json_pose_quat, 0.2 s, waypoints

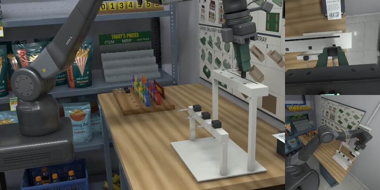R 668 -361 307, 17 1 -98, 0 -100 -1, 23. Base. Camera 200 -1248 504, 19 95 -27, 98 -21 -6
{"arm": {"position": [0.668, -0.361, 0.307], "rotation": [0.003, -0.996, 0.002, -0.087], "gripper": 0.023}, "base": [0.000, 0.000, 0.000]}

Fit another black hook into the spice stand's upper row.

{"arm": {"position": [0.668, -0.368, 0.303], "rotation": [0.000, -0.996, 0.002, -0.088], "gripper": 0.000}}
